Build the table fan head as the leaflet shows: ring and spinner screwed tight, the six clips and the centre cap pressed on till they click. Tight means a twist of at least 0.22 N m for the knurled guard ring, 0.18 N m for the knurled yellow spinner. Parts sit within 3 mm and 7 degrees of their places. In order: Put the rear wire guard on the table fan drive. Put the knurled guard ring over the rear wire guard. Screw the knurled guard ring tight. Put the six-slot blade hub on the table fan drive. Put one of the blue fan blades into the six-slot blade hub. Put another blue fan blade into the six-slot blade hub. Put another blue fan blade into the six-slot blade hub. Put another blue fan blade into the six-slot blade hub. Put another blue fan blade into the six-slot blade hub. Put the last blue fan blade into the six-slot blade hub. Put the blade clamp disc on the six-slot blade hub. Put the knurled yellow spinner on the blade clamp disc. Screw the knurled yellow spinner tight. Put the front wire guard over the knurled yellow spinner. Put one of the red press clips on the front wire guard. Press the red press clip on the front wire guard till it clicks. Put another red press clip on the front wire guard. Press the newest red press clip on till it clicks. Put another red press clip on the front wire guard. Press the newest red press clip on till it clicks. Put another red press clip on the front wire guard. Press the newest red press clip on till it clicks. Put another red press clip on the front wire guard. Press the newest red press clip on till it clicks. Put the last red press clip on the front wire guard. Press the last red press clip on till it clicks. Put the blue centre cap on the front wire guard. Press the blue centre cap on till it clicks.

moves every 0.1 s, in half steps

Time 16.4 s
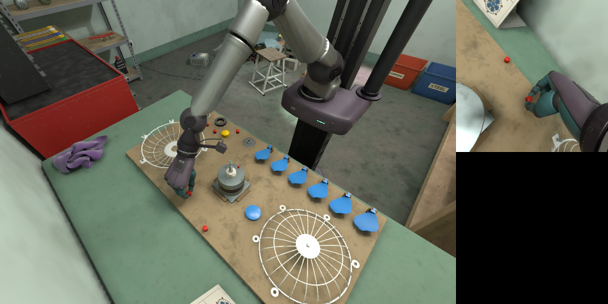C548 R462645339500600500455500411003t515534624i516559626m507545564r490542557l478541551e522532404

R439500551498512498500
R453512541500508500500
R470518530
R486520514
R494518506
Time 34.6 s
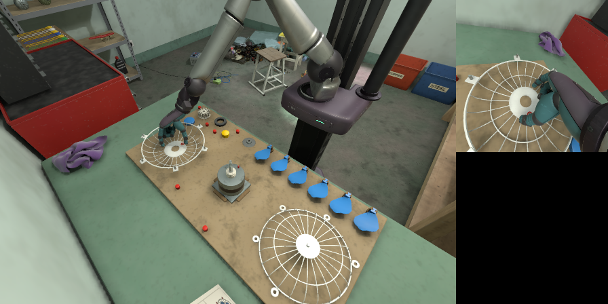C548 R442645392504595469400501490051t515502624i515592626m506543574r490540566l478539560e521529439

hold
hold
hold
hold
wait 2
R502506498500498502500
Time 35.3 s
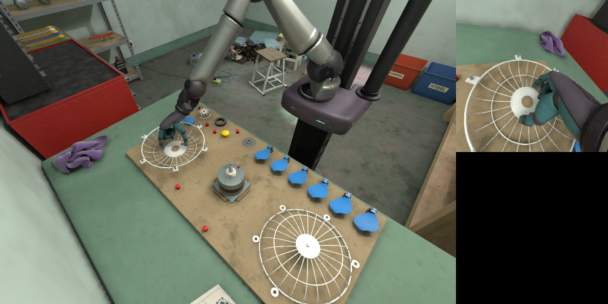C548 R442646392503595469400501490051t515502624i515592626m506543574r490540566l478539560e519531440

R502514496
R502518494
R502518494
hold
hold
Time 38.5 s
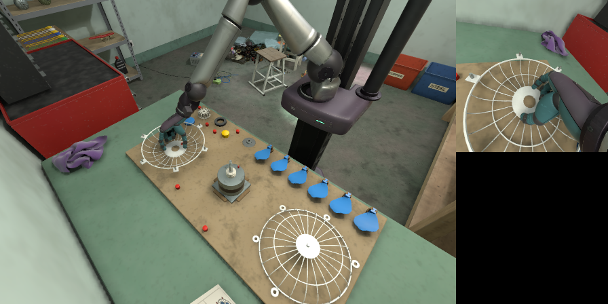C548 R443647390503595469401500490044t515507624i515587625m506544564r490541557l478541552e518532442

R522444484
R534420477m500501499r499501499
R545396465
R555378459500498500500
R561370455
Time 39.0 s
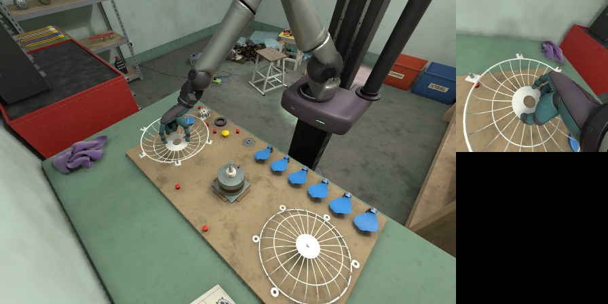C548 R448634386503595469401500489044t515507624i515587625m506545563r490542556l478541551e532519428

R569374449500498500500
R581388439500498500500
R595414428
R607444418500496500500
R613470412
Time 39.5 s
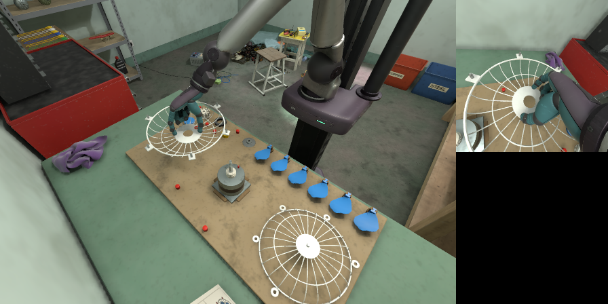C548 R464611374503595469401499488044t514507624i515587625m506545562r490542556l478541551e558508414

R617488410
R613498412
R607504416
R595506426498498500500
R581506437
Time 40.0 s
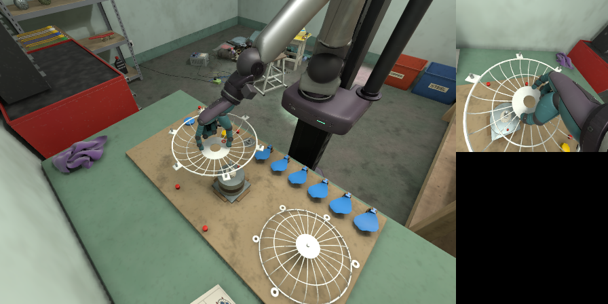C548 R489610354503595469401499487044t514507624i515587625m506545562r490542556l478541551e575506408

R563504453
R545502467
R528500478
hold
hold
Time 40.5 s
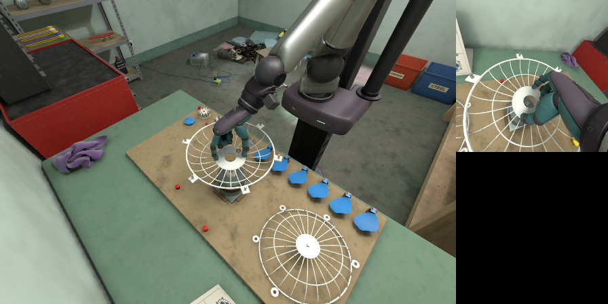C548 R498610347503595469401499486044t514507624i515587625m506545562r490542556l478541551e582506404

R502498502
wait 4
R500498504
R498498504
hold
hold
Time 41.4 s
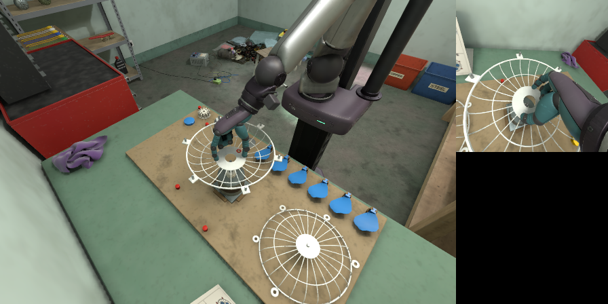C548 R498611347504595469401499486044t514507624i515587625m506545562r490542556l478541551e582506404

R500498504
hold
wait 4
R502516504
R500536504
R500560504498500498500
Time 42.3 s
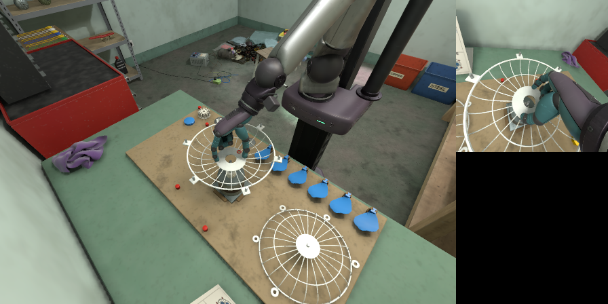C548 R498613347504595469401499486044t514507624i515587625m506545562r490542556l478541551e580507403

R498568504496500498500
R500562504
R502548504
R502534502
R502526502
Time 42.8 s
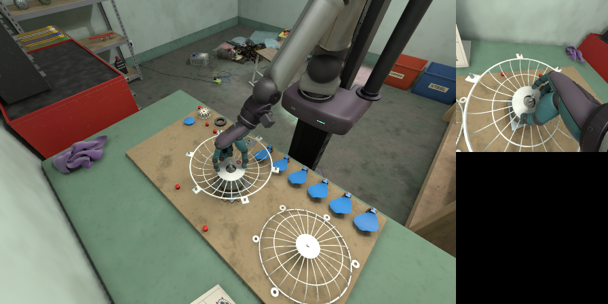C548 R498625347504594468401500486044t514507624i515587625m506545562r490542556l478541551e570509400

hold
hold
R500500504
hold
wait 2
R500506502
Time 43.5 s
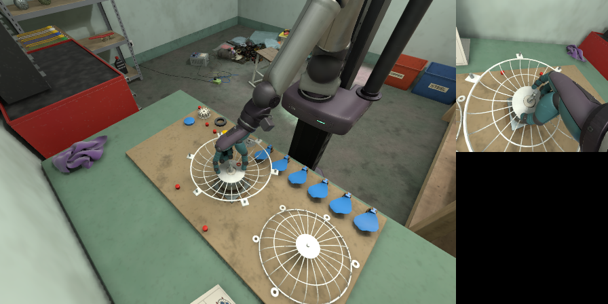C548 R498627347505594467401500486044t514507624i515587625m506545562r490542556l478541551e568509400

R500514502
R500520502
R500518504
R502512504
hold
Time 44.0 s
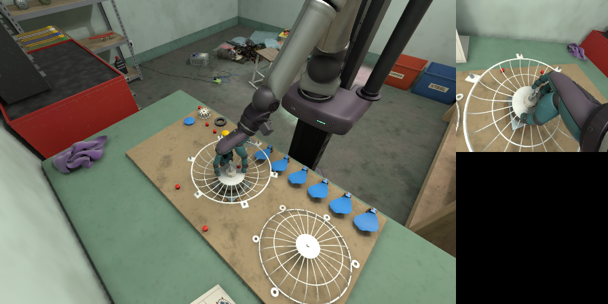C548 R498631347504594467401500486044t515507624i515587625m506545562r490542556l478541551e565510398

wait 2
Rt501514500i501486500m500500501
Rt501505501i501496501m500499505r500500502l500500502
Rt500493501i500507501m500498510r501498507l501497505
Rt500489500i500511500m500500508r501498509l501498505
Rt500488499i500512499m500500506r500499506
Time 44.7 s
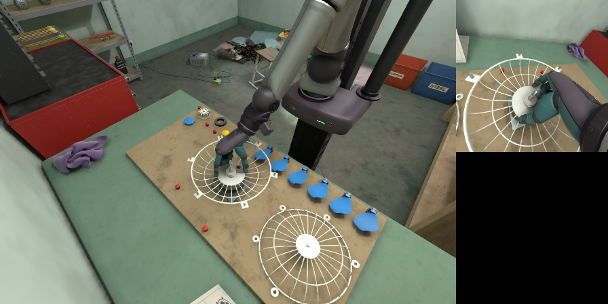C548 R498631347505594467401500486055t515499625i515595626m506544572r490540564l479539556e564510398

Rt500492499m500500503r500500504l500500502
Rt500498500i500501500l500500503
Rt500506501i500495501m500500499r499500500l500500502
R500494502t500512502i500490502m500500497r500500497l501501498
R500484502t500501500i500499500m500500501r500500499l500500501
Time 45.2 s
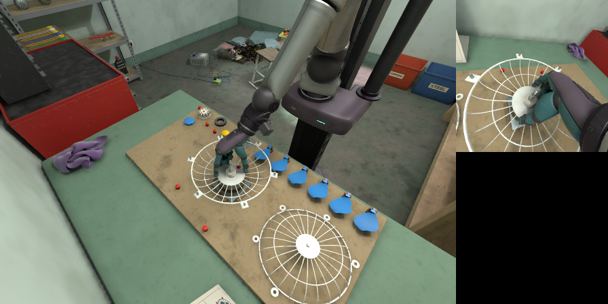C548 R498631347505594467401500486051t515502626i515592627m506544572r490540564l479540557e564510398

R500474502t500503500i500496500m500500499r500500499l501500500
R500464502t500507500i500493500m500500497r500500497l500500498
R500466502m500500497r500500497l501500497
Rt500493499i500508499m500500503r500500502l500500502
Rr500500502
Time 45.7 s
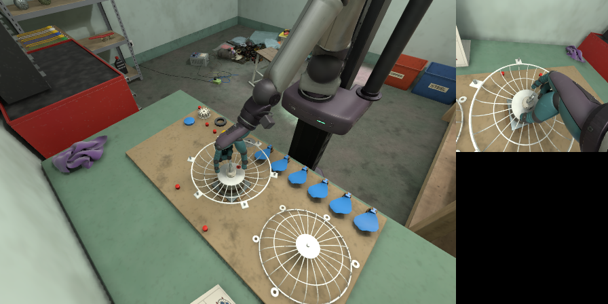C548 R498625347505594467401500486050t515503625i515592627m506543572r490540564l479539558e569509400

R500496502r500500502
Rr500500502l500500501
hold
Rr500500501
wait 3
R498494518500492500500t500510500i500490500
R495486532500484500500t500507501i500493501m500500499r500500499
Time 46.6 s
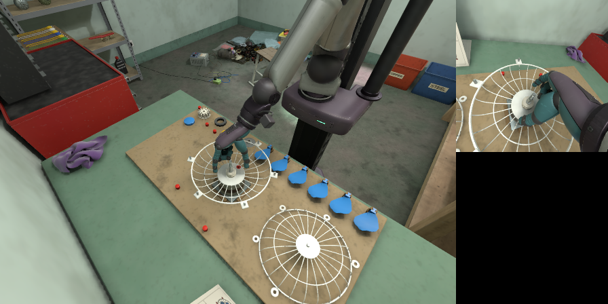C548 R498625348505595468401500484051t515502625i515591626m506544574r490540566l478539560e569508401

R493482544502478500500t500503499i500497499m500499500r499500500
R495480542502478500500t500501499i500499499m500499500r500500501
R495484536502478500500i500499499m500500501r500500501
R495484532502478500500t500504500i500497500m500501500
R495486532502478500500t501517500i501484500m500500498r500500498l501500498
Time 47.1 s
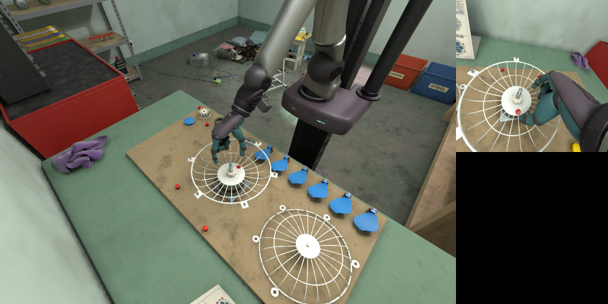C548 R497622356510595471405501469045t515506624i515588625m506544574r490540566l478539560e561506418

R495482532500478500500t500504500i500496500m500500499r500500499l501500500
R495484534500476500500t500497500i500503500m500500501
R495484536500472500500m500500501r500500501l500500501
R493484538502470502500
R493482540502468502500
